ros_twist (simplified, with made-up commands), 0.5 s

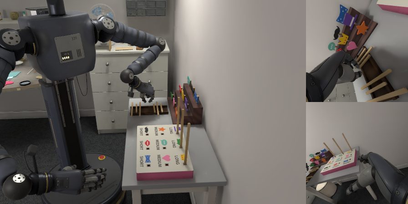R 544 -211 126, -39 80 -46, 88 47 8, 96, tips 15 -12 123, 21 106 124, 4 106 125, -13 107 122, -28 104 102. L 240 357 76, -33 28 -90, -67 -75 1, 2, tips 15 -34 125, 16 -60 126, 6 -44 74, -10 -40 66, -21 -39 60. Base. Camera 1164 -497 719, -64 62 -46, 70 71 -1

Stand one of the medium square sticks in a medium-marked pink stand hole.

right_twist: {linear: {x: 0.000, y: 0.000, z: 0.000}, angular: {x: 0.00, y: 0.00, z: 0.00}}
right_gripper: {position: 0.096}
right_thumb: {thumb_x: 0.000, thumb_y: 0.000, thumb_z: 0.000}
right_index: {index_x: 0.000, index_y: 0.000, index_z: 0.000}
right_middle: {middle_x: 0.000, middle_y: 0.000, middle_z: 0.000}
right_ring: {ring_x: 0.000, ring_y: 0.000, ring_z: 0.000}
right_little: {little_x: 0.000, little_y: 0.000, little_z: 0.000}
left_twist: {linear: {x: -0.048, y: -0.035, z: -0.018}, angular: {x: 0.15, y: 0.16, z: -0.01}}
left_gripper: {position: 0.003}
left_thumb: {thumb_x: 0.000, thumb_y: 0.000, thumb_z: 0.000}
left_index: {index_x: 0.000, index_y: 0.000, index_z: 0.000}
left_middle: {middle_x: 0.000, middle_y: 0.000, middle_z: 0.000}
left_ring: {ring_x: 0.000, ring_y: 0.000, ring_z: 0.000}
left_little: {little_x: 0.000, little_y: 0.000, little_z: 0.000}
cmd_vel: {linear: {x: 0.000, y: 0.000}, angular: {z: 0.000}}
